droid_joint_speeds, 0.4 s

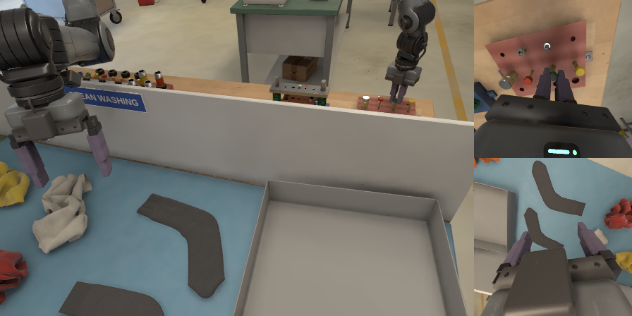R joints 25 -2 -1 92 -6 -103 7, 598 -221 386, 24 0 -97, 0 -100 0, 94. L joints -15 68 -44 56 -28 8 17, 118 676 71, 0 0 -100, 78 62 0, 15. Torso joints 785. Base. Camera 1017 15 727, -75 6 -66, 16 98 -9

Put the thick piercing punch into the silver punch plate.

[0.00, 0.00, 0.00, 0.00, 0.00, 0.00, 0.00, 0.00, -0.45, 0.45, 0.15, 0.59, 0.19, -0.02, 0.40, 1.00, 0.000, 0.000, 0.000, 0.000]
